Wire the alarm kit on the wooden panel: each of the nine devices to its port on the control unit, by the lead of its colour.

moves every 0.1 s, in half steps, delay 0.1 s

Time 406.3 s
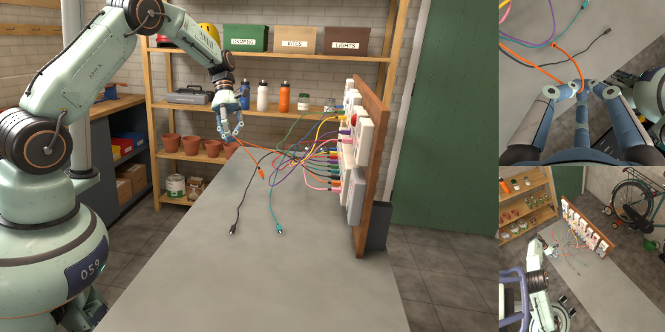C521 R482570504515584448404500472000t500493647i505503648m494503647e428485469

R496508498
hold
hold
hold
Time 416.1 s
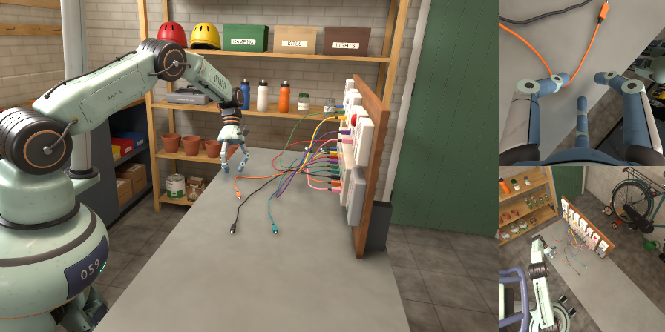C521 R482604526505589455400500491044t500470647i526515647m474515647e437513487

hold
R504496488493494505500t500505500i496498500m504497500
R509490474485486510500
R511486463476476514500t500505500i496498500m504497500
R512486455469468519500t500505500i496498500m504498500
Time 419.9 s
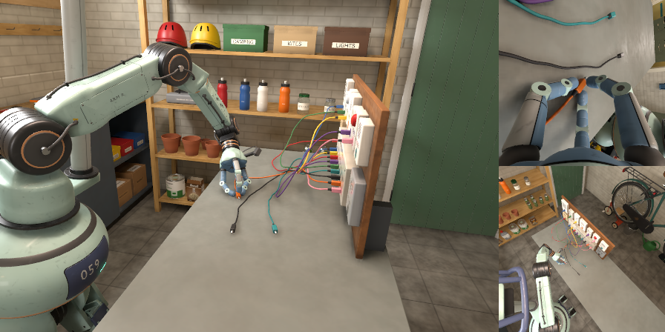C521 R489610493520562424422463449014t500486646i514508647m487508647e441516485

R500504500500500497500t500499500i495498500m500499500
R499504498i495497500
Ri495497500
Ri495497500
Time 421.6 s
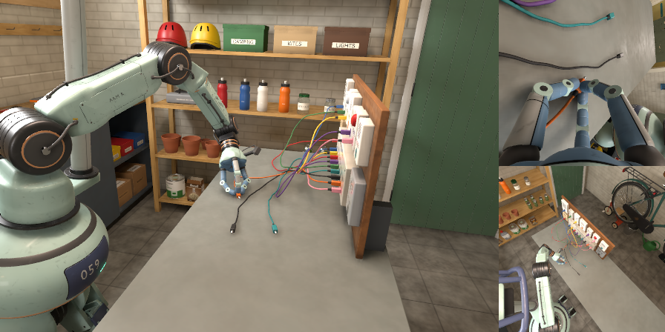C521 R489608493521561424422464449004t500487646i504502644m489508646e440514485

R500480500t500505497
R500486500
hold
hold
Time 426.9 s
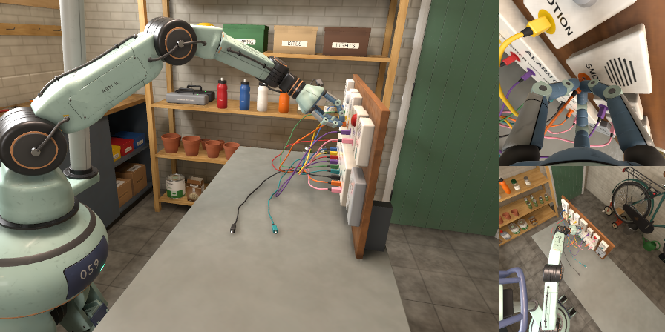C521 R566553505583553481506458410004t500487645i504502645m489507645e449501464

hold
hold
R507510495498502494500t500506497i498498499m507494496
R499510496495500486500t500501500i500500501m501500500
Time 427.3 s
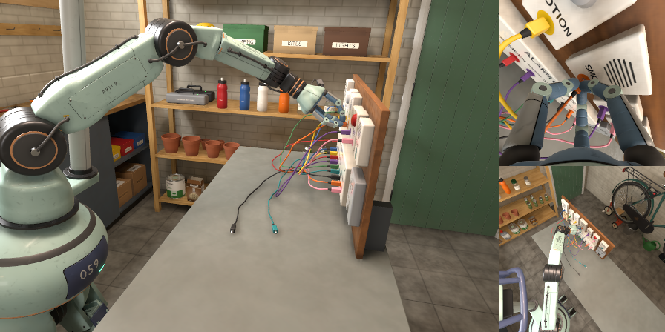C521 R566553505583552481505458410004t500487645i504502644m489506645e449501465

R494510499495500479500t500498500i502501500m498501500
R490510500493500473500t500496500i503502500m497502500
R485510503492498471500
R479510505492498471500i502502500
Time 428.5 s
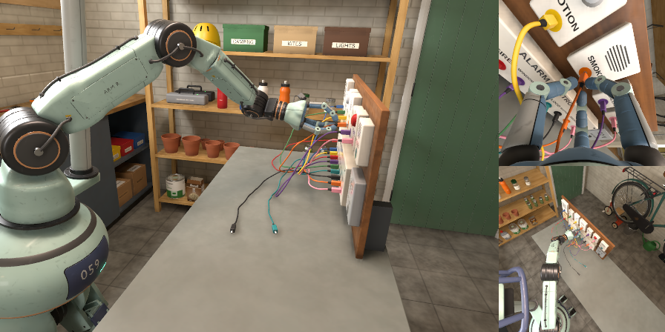C521 R561556506596516478489451414018t500483646i514508646m485509646e447502468

Ri502501501
hold
Rt500505500i496498500m505498500
R499502498
R499504498t500505500i495497500m505497500
R499504498t500505500i495497500m505497500
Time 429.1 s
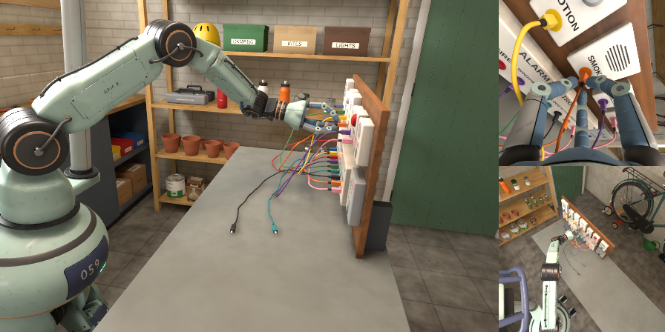C521 R561556506596516478489451414012t500486647i512507647m488507647e447502468

R499504498t500505500i495497500m505497500
Rt500505500i495497500m505497500
Rt500505500i499499500m505497500
Rt500506497i492495495m508495495
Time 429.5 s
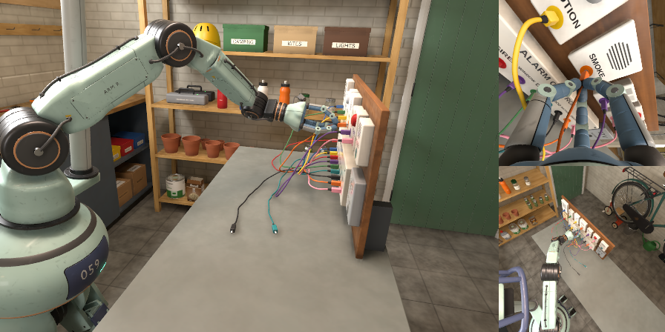C521 R561557506596516478489451414004t500490647i509505648m492505648e447502468

Rt500517490i478487485m521488485
Rt500525484i469482475m530482474
Rt500520488i474485481m526485480
Rt500522486i471483477m528483477
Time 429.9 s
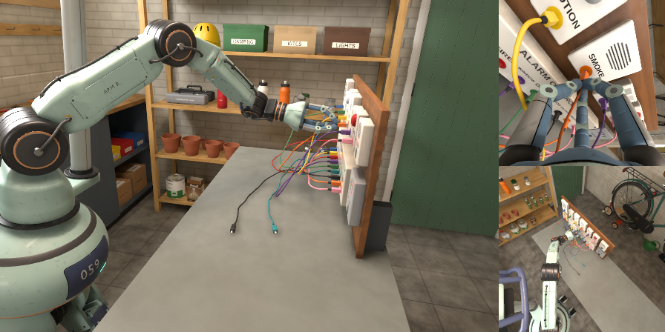C521 R561556506596516478488451414001t500492647i508505647m493505647e447502468

Rt500524484i469482474m531482474
Rt500526482i467480470m533480470
hold
R504504502
R507506503
R510506503t500526482
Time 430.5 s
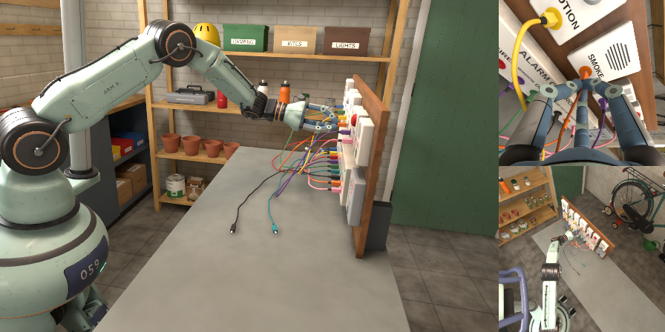C521 R561556506596515478488451414001t500492646i508505647m493505647e447502468

R514504500
R517504496
R518506495
R521506495
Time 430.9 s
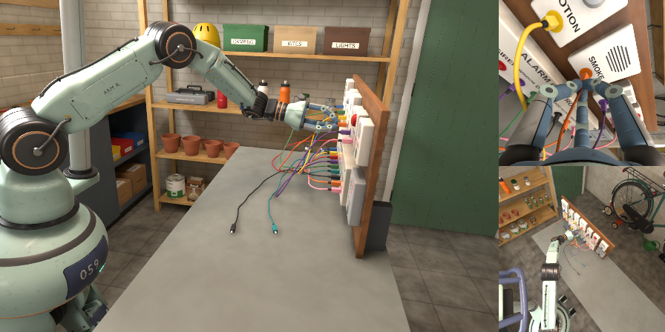C521 R561556506596515478488451414001t500492646i507505647m493505647e448503468

R523506494
R521508492
hold
hold
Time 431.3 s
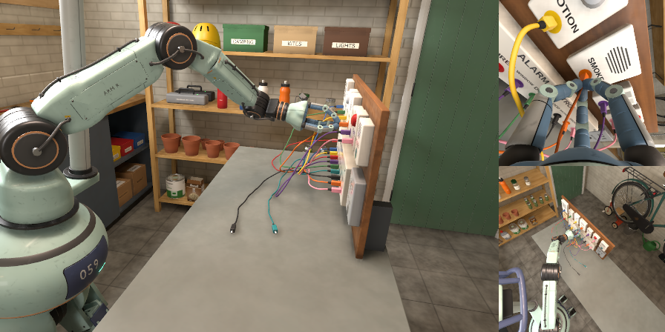C521 R562556506596515478488451414001t500493646i508505647m493505647e448503468

R517508496
Ri467481471m532481471
R514508495t500517488i476485480m524486480
R509508496t500500497i494496494m505496494
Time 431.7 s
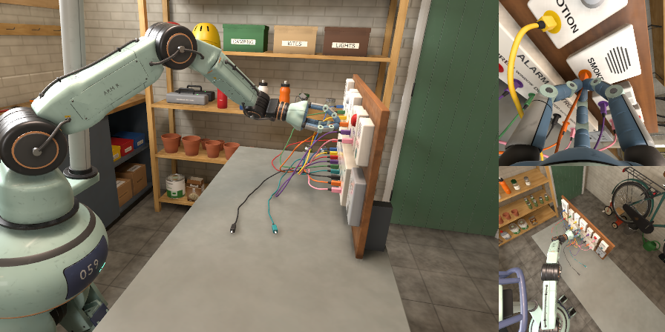C521 R562556506596515478488451414001t500493646i508505647m493505647e448503468

R508508497t500488500i508504499m491504499
R504508499t500487501i511506500m489506500
R497504502t500487502i512507501m487507501
R488496504t500495501i510506501m493504501
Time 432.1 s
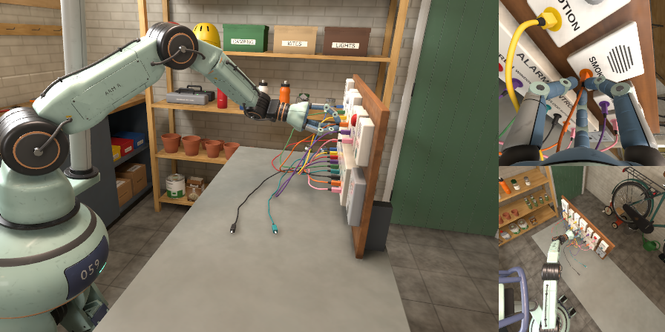C521 R563557506596516478488451414022t500480646i516509646m484509646e448503468

R481482504i503502500
R476472504t500501500i499500500m501500500
R470462506t500501500
R461454508
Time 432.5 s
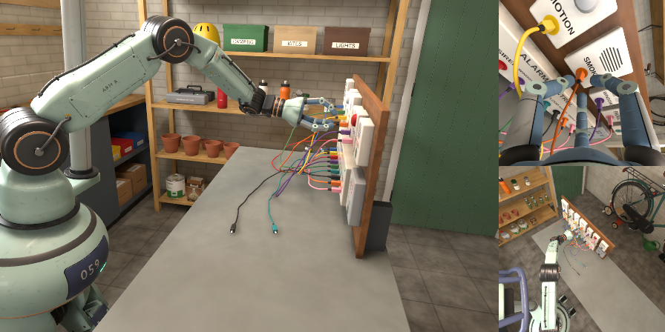C521 R557551507596516478489451414027t500479647i519511646m482511646e444497467

R447456498502508503500
R436468482506520505500
R432502455510532510500
R436538433514542512500
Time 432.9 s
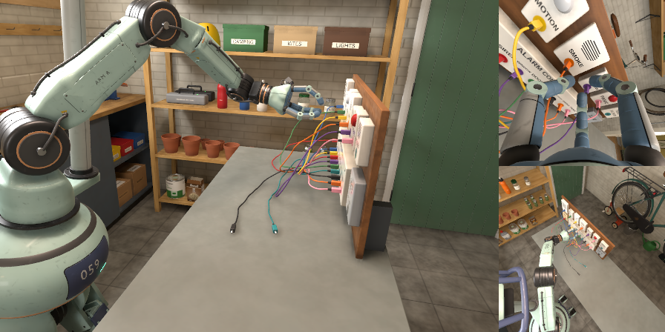C521 R544546502592521467480454414026t500479647i518511646m482510646e437489466

R439560420515550514500
R444570417516554516500
R449574416518556515500
R454576420519556516500
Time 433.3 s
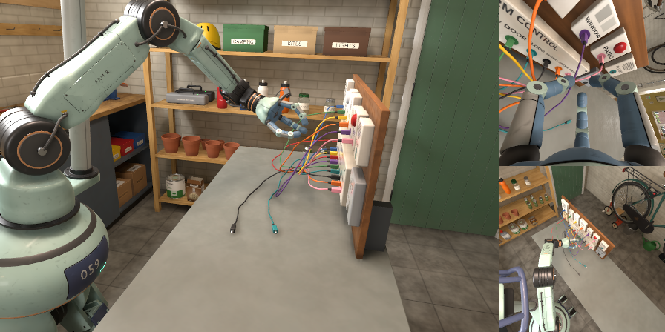C521 R531560484571536440453461421026t500479647i518511646m482510646e439491467

R457580421517556517500
R458582419517556517500
R460584425518554515500
R464584435516550513500
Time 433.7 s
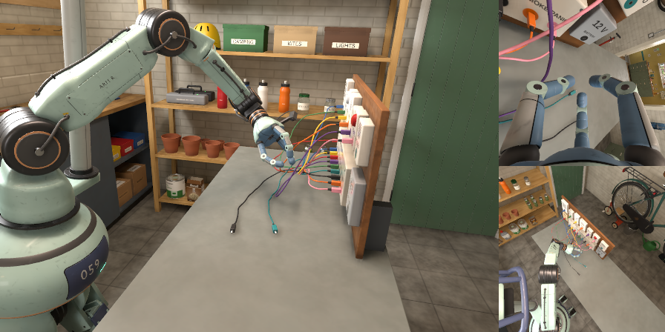C521 R521578466538552423429463440026t500479647i518511646m482510646e446497465

R472582446514542512500
R479578459511534512500
R488570476509526509500
R496560491506518505500
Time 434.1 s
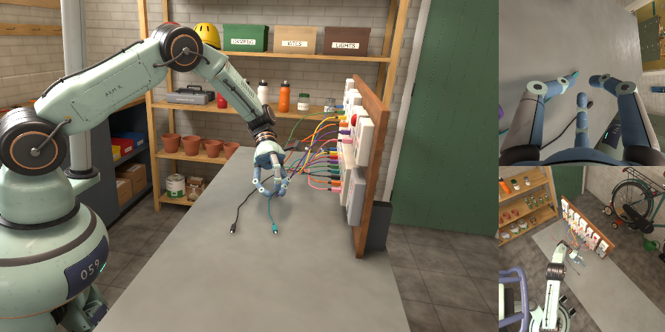C521 R516595457512560421418461457026t500479647i518511646m482510646e453506463

R498548497505510504500
R500534500503504500500
R500518500
hold
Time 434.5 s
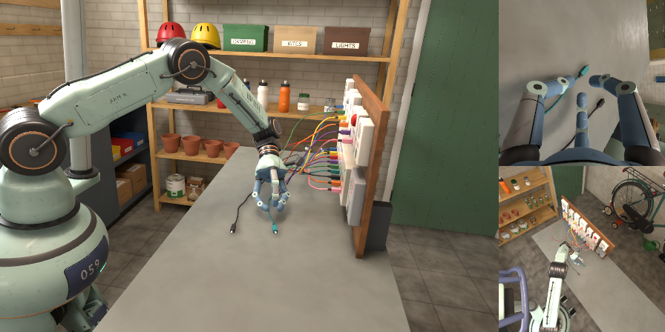C521 R515603457508562422417461461026t500479647i518511646m482510646e456512464

hold
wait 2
R501500492
R500502483
R500504473
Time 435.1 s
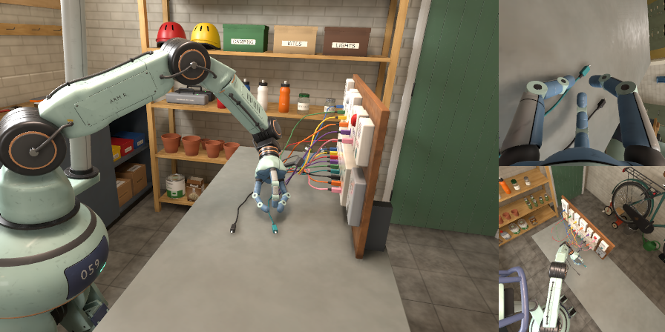C521 R516604456508562422417461460026t500479647i518511646m482510646e456511463

R500504468498498501500
R499506464
R500510461500498500500
R501516470500496500500
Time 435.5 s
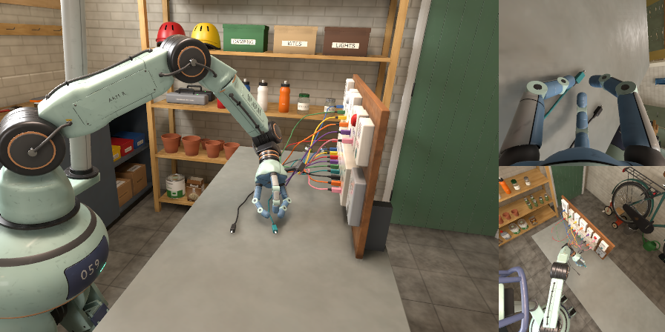C521 R515605449508562422417460460026t500479647i518511646m482510646e457509460

R501520480
R500520490
R500516497
hold
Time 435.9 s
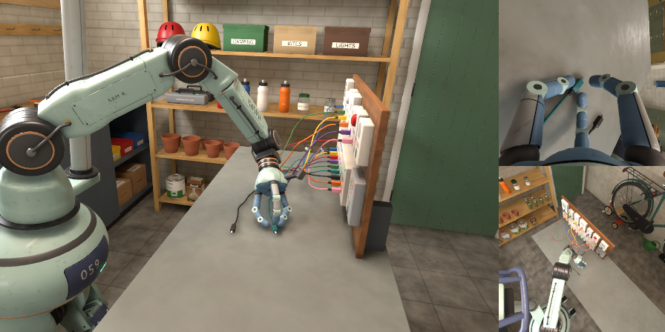C521 R516609445509562422418460459026t500479647i518511646m482510646e458511459

Ri500499500
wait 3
R498502501500500500500t500504500i496498500m503498500
R498504501500500497500
R498504501t500504500m503498500
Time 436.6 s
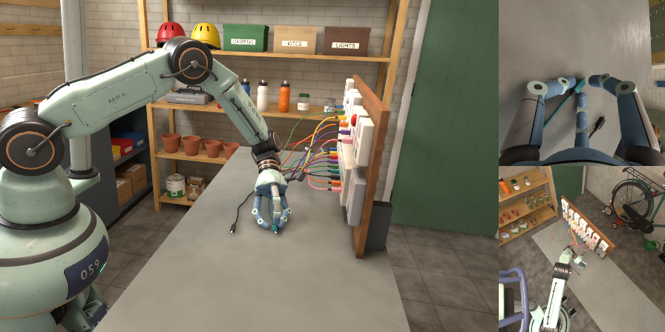C521 R516610445510562422418461459021t500482646i517509646m483510646e458511459

R498504501500500497500t500504500i496498500m503498500
R500504500500500497500t500504500i496498500m503498500
R499504498500500497500t500504501m503497501
Rt500498500i496498500m498499500
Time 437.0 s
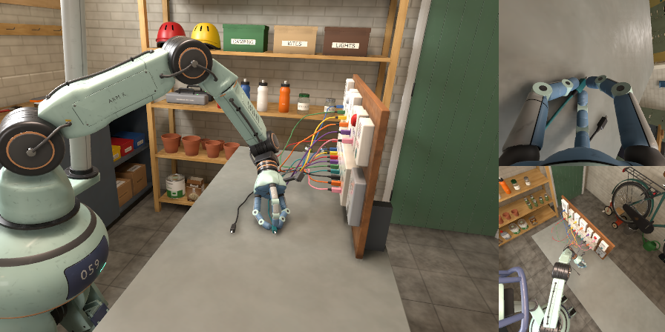C521 R516610445512562422417463458012t500487646i513507646m487509646e458510459

Rt500497500i496498500
R499504498500500500500
Ri496498500
Ri496498500
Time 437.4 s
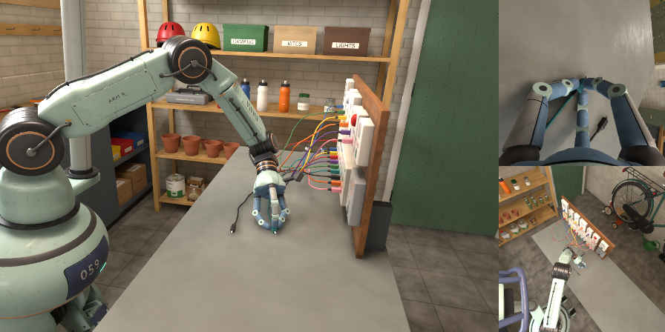C521 R515610445512562422417464458010t500487646i509505646m487509646e458510459

Ri496498500
Rt500499500i499499499m499499500
Rt500502499i496497497m503497498
Rt500505498i492495495m507494497
Rt500507497i491495494m509493495
hold
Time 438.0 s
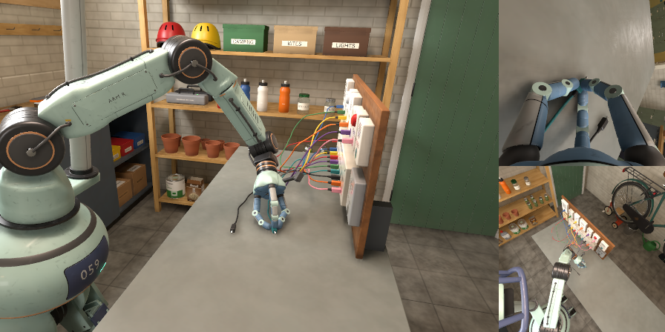C521 R515610445512561422417464458006t500488645i506503646m489508645e458510459

hold
R501498502m507494496
R501494502i492496495
R502488499i493496496
R500482500t500504498i499499499m504495497
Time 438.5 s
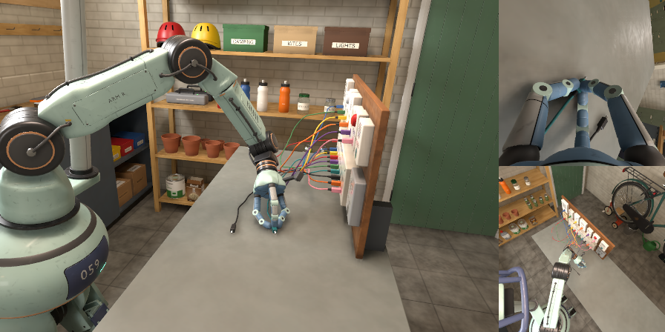C521 R515609445512562422417464458004t500488645i503502644m489508645e458509459

R500480500
R500480500i500499500
R500488500i499499500m505495497
R500496500
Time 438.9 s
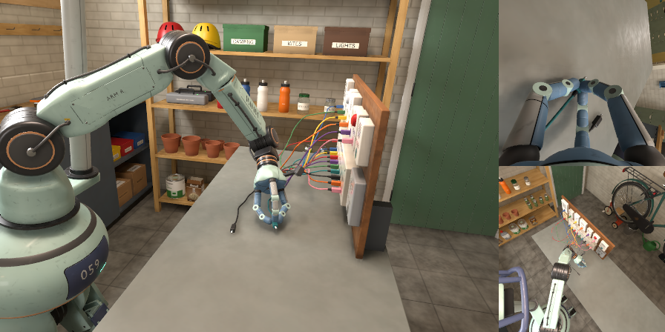C521 R515605445512562422417464458005t500487645i504502644m488508645e457507458

hold
hold
R500490500
R501480502500498500500
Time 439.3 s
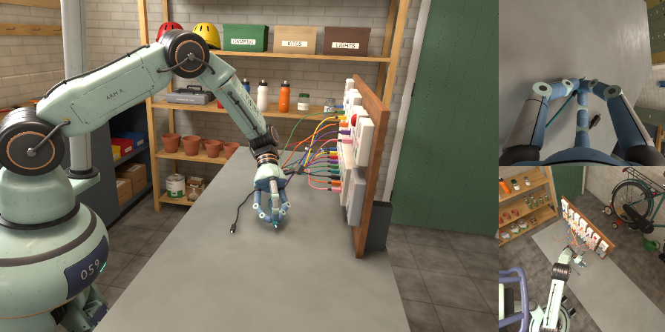C521 R515605445512562422417464458005t500487645i504502645m488508645e456506458

R502472503500492500500
R502466503500486500500i499500500m505494497
R502460503500480500500
R502454503498474501500
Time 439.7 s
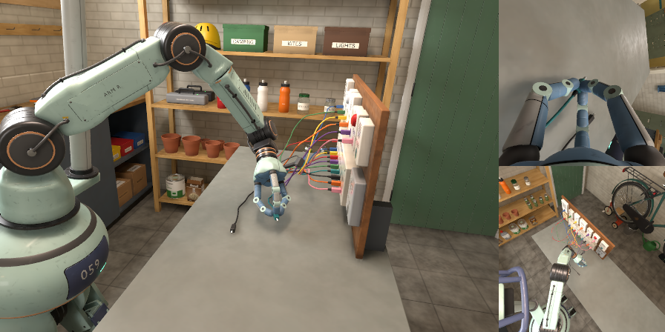C521 R516598446518562423420464452005t500487645i504502645m488508645e452499457

R502448503498468501500
R502444503498462501500
R504442502498458501500
R507440500500454503500
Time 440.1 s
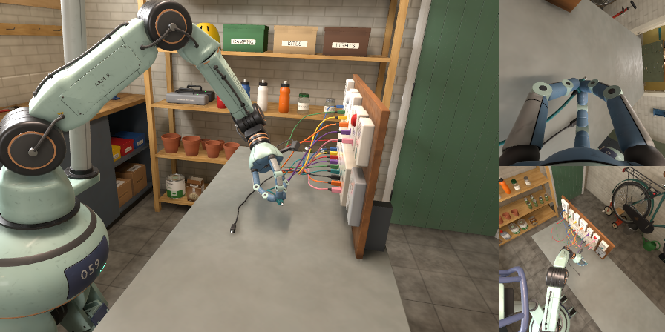C521 R517587446537561430435462434005t500487645i503502645m488508645e443486452

R510440500501452502500
R513442498500454500500
R519442496498454501500
R524446493500454503500
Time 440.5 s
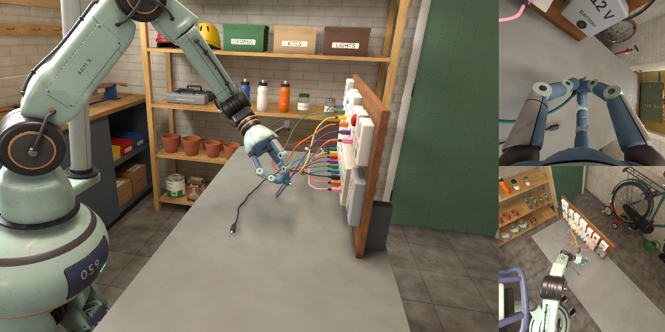C521 R520574447559561447463462415005t500487645i503502645m488508645e432474442

R528448490501456502500t499505498i500499500m505494496
R529454489500460500500
R529460489500466500500
R528466490500472500500
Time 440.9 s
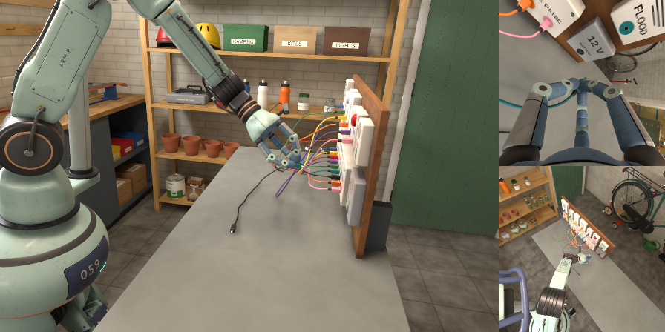C521 R527563445572561467492461408005t500487646i504502645m488507645e424467433

R526470492500476500500
R524476493500482500500
R520480493500488500500
R515486497
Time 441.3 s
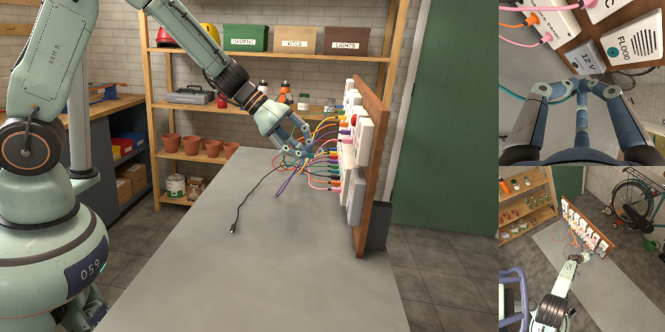C521 R532557444576561479506461408005t500487646i504502645m488507645e422466429

R508490497500498500500
hold
R500500500
hold
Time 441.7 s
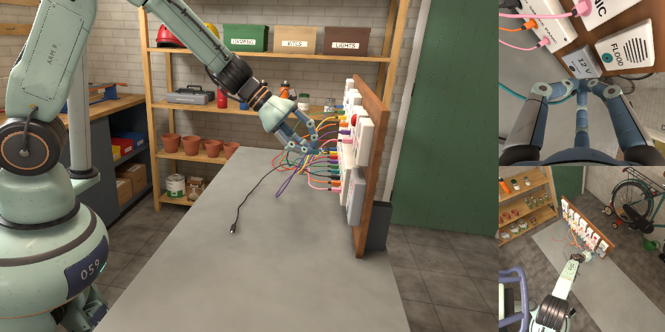C521 R534555443577561480508461408005t500487646i504502645m488507645e421466429

hold
R509498496
R519494489
R527492483
R532490480
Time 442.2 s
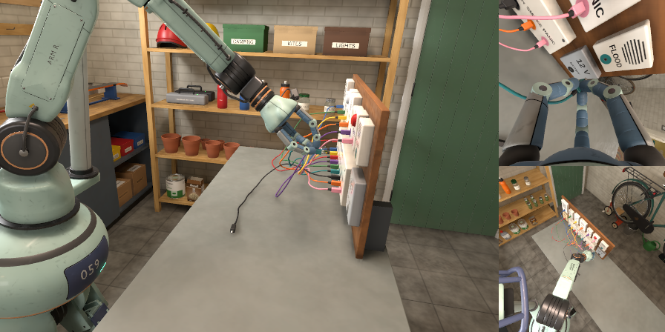C521 R537554442577561481508461408005t500487646i504502645m488507645e423466428

R527490483
R521490488501500502500
R513494494
hold
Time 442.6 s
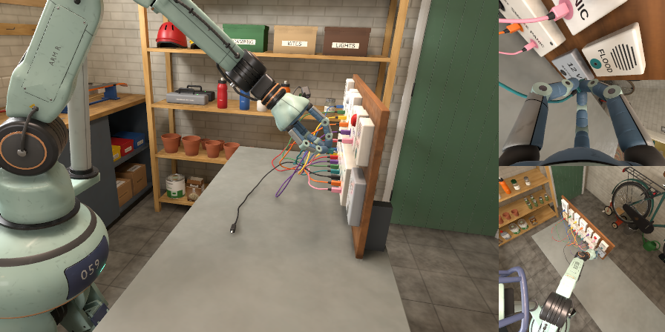C521 R542552439576562481508461408005t500487646i504502645m488507645e425467428

hold
R500500500
Rt499506497m505494497
hold
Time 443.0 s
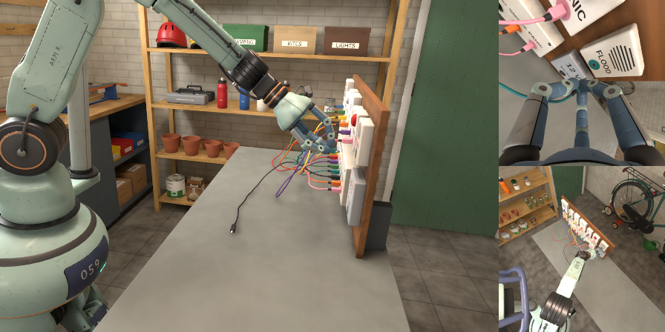C521 R542552439576562481508461408005t500487646i504502645m488507645e425467428

hold
R510502498499496498500
R519502496498492497500
R525502494498488494500
